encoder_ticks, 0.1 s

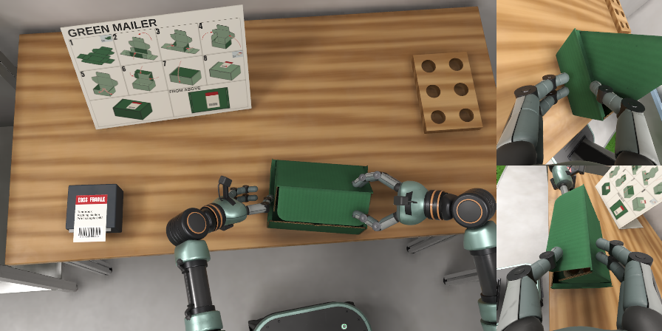R joints -12 8 116 57 -76 11, 426 -88 200, 35 76 -56, 94 -25 25, 50, tips 0 -34 146, 12 33 146, -12 33 147. L joints 3 8 84 59 -71 54, 497 120 90, 30 -73 -61, -52 -67 54, 31, tips 0 25 146, 12 -23 147, -12 -23 147. Torso joints 850. Base. Camera 215 200 1322, 28 -5 -96, -18 -98 0
1911,2134,3373,2693,1185,2169,50,0,-34,146,12,33,146,-12,33,147,2077,2138,3002,2717,1243,2661,31,0,25,146,12,-23,147,-12,-23,147,850,0,0,2048

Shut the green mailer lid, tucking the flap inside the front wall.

1858,2112,3384,2674,1275,2029,49,0,-33,145,12,32,146,-12,32,147,2076,2133,2994,2700,1250,2656,16,0,14,144,12,-23,147,-12,-23,147,849,0,0,2048
